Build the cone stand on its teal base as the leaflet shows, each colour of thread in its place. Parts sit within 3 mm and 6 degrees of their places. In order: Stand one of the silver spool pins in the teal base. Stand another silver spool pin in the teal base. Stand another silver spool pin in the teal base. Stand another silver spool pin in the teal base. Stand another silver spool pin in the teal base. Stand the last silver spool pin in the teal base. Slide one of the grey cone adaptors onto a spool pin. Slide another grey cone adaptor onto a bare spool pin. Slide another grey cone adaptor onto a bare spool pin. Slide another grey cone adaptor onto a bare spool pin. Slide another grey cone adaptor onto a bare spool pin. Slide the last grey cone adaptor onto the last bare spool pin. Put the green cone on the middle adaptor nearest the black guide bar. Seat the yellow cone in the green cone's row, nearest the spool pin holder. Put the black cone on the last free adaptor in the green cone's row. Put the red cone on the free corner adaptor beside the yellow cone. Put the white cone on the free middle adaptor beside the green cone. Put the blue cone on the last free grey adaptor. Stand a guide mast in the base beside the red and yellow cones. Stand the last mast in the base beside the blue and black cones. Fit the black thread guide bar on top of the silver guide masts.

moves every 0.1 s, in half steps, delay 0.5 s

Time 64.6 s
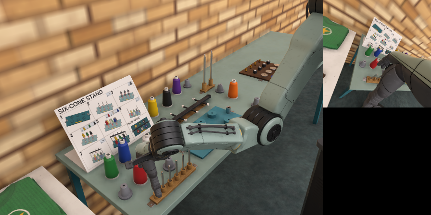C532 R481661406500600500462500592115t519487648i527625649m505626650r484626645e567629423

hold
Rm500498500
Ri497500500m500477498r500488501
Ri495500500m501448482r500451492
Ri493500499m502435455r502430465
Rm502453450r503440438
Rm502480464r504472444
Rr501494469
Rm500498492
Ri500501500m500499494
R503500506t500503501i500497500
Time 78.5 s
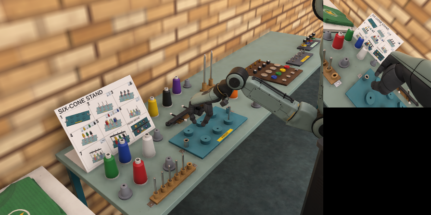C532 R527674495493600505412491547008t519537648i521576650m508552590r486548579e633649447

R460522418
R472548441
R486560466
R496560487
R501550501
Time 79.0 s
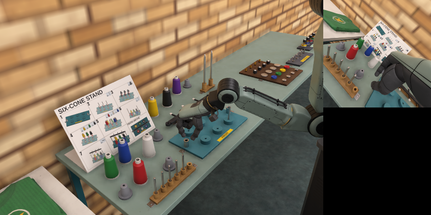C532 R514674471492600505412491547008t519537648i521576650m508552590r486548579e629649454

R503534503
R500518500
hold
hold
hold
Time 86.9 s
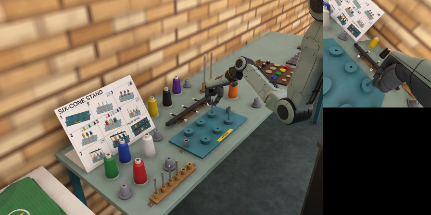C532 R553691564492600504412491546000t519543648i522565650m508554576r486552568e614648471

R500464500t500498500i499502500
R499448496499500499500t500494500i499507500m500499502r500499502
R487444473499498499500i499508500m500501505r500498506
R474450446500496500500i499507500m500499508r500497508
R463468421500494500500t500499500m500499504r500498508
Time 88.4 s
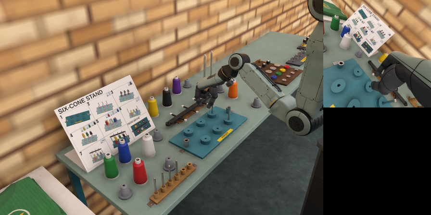C532 R538675531493600504409492540008t520537648i521576650m508552589r487549579e618650456

R455498401499492501500
R453498402499492501500
R453498402499492501500
R455498401497494500500
R455500401497494500500
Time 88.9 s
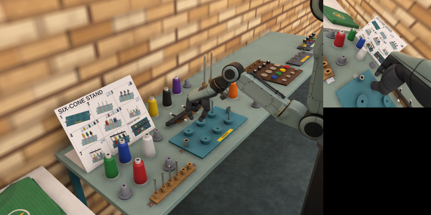C532 R525674503493600503406492534008t520537648i521576650m508552590r487549580e626650450

R455502401499492501500
R456506405499492501500
R463530424
R474554446497496500500
R487562473
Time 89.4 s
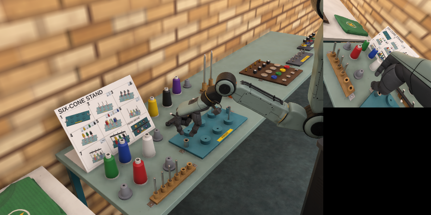C532 R513674476492600503404492528008t520537648i521576650m508552590r487549580e626650453

R497560494
R503546503
R503528503
R501512501
R500504500
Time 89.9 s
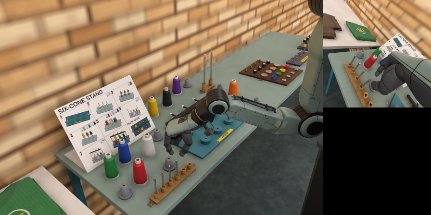C532 R502680453492600502403492523008t520537648i521576650m508552590r487549580e620650455

hold
hold
hold
Rt500502501i501496500
Rt500503501i501495500
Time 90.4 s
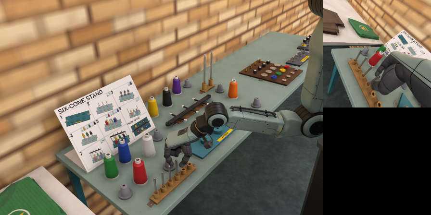C532 R502690452492600501403492522008t520537648i521576650m508552590r487549580e622650455

Rt500504500i501495500
Rt499506500i500495500
Rt499505500i500495500
Rt499505500i500495500
Rt500505500i501494500
Rt501503499i501497499
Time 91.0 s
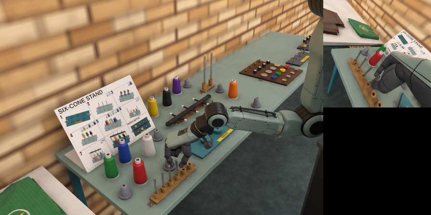C532 R502691452492600501403492522004t520539649i522572650m508552590r487549580e622650455

Rt501506498i501493497m500500498r500500498
Rt502510496i502490495m500500496r500500496
Rt501511496
Ri501490497m500500496r500500496
Ri501490497m500500496r500500497
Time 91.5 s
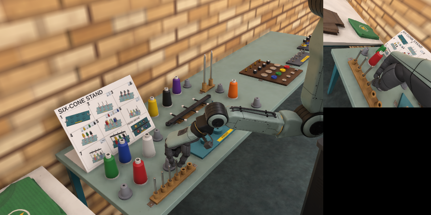C532 R502690452492600501403492522000t519544649i522567651m508552590r487549580e622650455

Rt502510497m500500496r500500497
Rt502508498i501491497m500500496r500501497
R499496501t502504499i501495498m500500496r500501497
R500486500i501495499m500501497
R500472500m500500499r500501499
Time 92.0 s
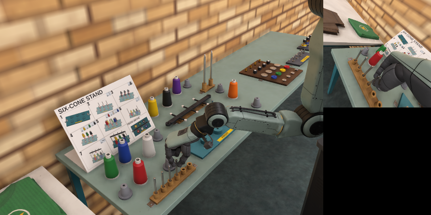C532 R502691452492600501403492522000t519545648i522567650m508553585r487549575e622650455

R500456500m500500501
R510448516
R526450540500498500500
R541466561500496500500
R554484576500494500500t502506499i501494498
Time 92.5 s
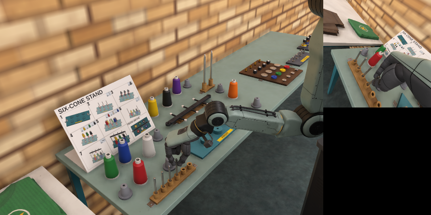C532 R502689453492600501403492522000t519544649i522567650m508553579r487550571e622650455

R560496585t502507498i501493497m500500499
R560500585501496499500t502508498i501492497m500500498r500500499
R555500581501496499500t502510497i501491497m500501497r500501498
R551500576501496499500t502511497i501490497r500501497
R552502575m500501498
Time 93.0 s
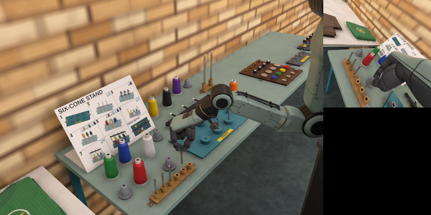C532 R509677462492600501402491520000t519544649i522567651m508553580r486551571e624650454

R552500575501498499500
R552500575501496499500
R551500576
R550502575501498499500
R551502576501496499500
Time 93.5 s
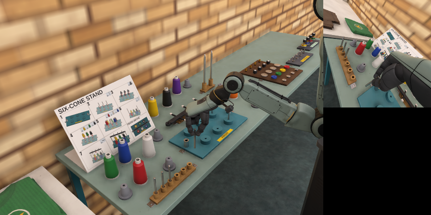C532 R524677485492600501402492516000t519545649i522566650m508554577r486552568e633649448

R554500579501496499500
R555502581500496497500
R554504579500496497500
R545512568
R534524551501498499500
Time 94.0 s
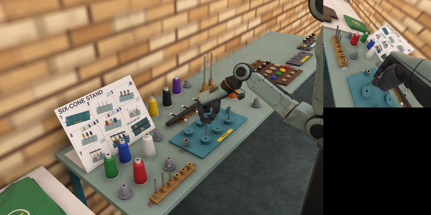C532 R540677508491600501401491512000t519545649i522566650m508554576r486552568e627649445

R520528531
R507526513
R500516503t502509497i502491497m500500499
R500508500t502505498i501495498
Rt502504499m500499502r500499501
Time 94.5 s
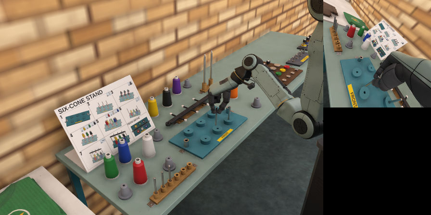C532 R553679526491600500401491509000t519545649i522566650m508554576r486552568e621650451

R500502500m500499503r500499503
Rt501505499i500496499m500499504
hold
hold
hold
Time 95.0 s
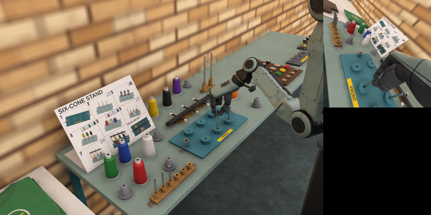C532 R555684529491600501401491509000t520544649i522566650m508554576r486552568e620650453

hold
R503500500
R506502500
R503506500i501495498m500500501r500499501
R500508500
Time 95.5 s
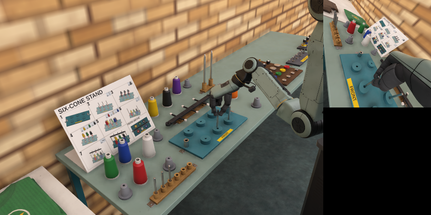C532 R554684529491600501401491509000t520544649i522567651m508553580r486551571e620650452

R500508500
R500510500
R500510500
R499510499
R499510499
R500512497
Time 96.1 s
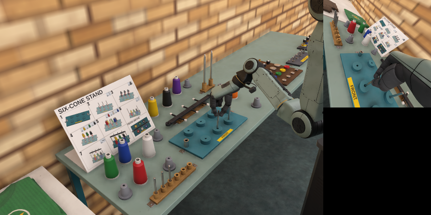C532 R555685529491600501401491509000t520544649i522567650m508553581r487550571e620650452

R499512499
R499510499
R500506500
hold
hold
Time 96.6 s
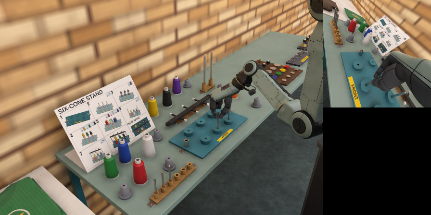C532 R555688529491600501401491509000t520544649i522567650m508553581r487550571e620650451

R500498500
R500496500t500502499i500498499
R500496500t500499500i500501500
R500494500
R500490500t500499500i500501500
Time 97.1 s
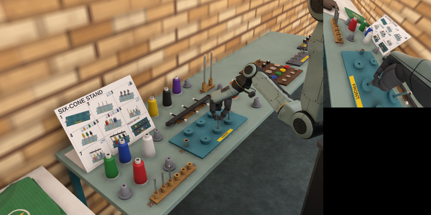C532 R555690528491600501401491509000t520544649i522567650m508553581r487550571e621650451

R500486500t500499500i500501500
R500470500t500498500i499502500
R497452497t500495500i499506500m500500501r500500501
R487444482t500494500i499507500m500499504r500499504
R473448462m500499506r500499506
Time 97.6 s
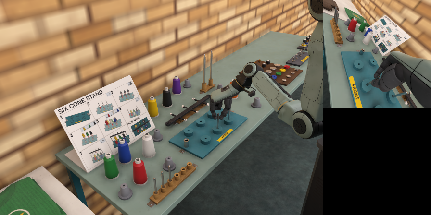C532 R555689528491600501401491509000t519543649i522568650m508553581r487550571e620650451

R456466439t500498500m500500506r500499506
R443484421m500500503
R439494414m500500503r500500502
R440498415r500500501
R441498418r500500501
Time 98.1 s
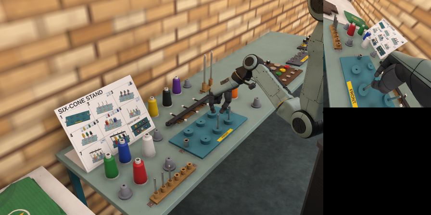C532 R553678526492600501401491509006t519538649i521574650m508553584r487549574e620650452

R442498419
R442498419
R442500419
R442500419
R442498419
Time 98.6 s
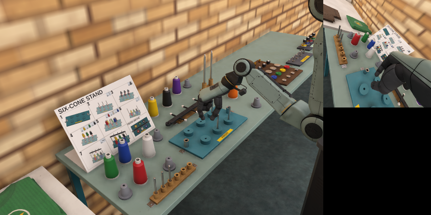C532 R537675504492600501401492509008t519536649i521576650m508552589r487548579e626649446

R440498418
R439500417
R438500415
R439498417
R439500417
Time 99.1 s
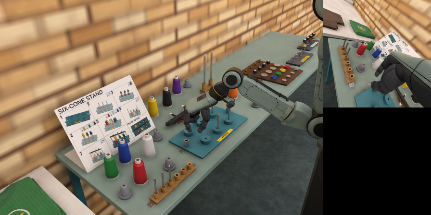C532 R522674482492600502401492509008t519536649i521576650m508552590r487548580e630649449

R440506415
R452526432
R467550456
R484562479
R497560494
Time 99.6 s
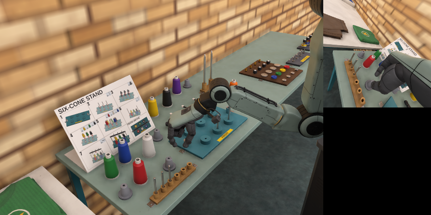C532 R503674456492600502401492509008t519536649i521576650m508552590r487548580e618650455

R501546501
R501530501
R501516501
R500506503
hold
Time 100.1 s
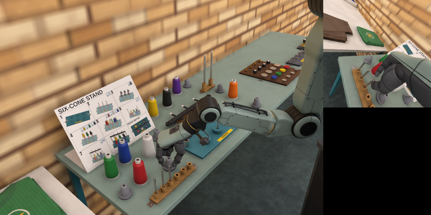C532 R495685445492600501401492509008t519536649i521576650m508552590r487548580e613650454

hold
Rt500501500i500499500
Rt500505500i500496500
Rt500506500i500495500
Rt500505500i501495500
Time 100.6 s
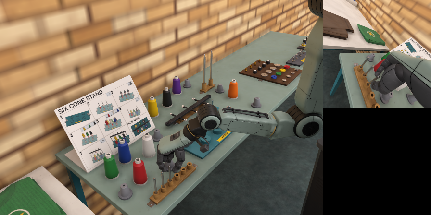C532 R495690445491600501401491509008t519536649i521576650m508552590r487548580e615650454

Rt500505500i501495500
Rt500505500i501495500
Rt500505500i500495500
Rt500502499i500498499
R500502500t501505498i501494498m500500499r500500499
Rt501509496i502491496m500499496r500500496
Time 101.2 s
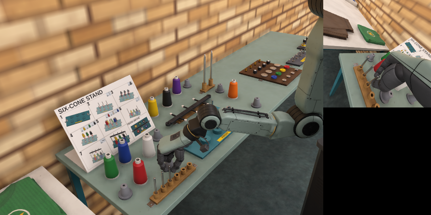C532 R495690445491600501401491509000t520542649i521570650m508552590r487548580e615650454

Rt501510496i502490496
Rt501510497m500500496r500500496
Rm500500496r500500497
Ri501491497m500500496r500500497
Rm500500496r500501497
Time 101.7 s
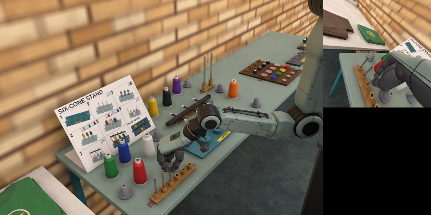C532 R495690445491600501401491509000t520545649i522568650m508552589r487548579e615650454

hold
R500492500m500500496r500501497
R501482499
R500466500m500501497r500501497
R500450503
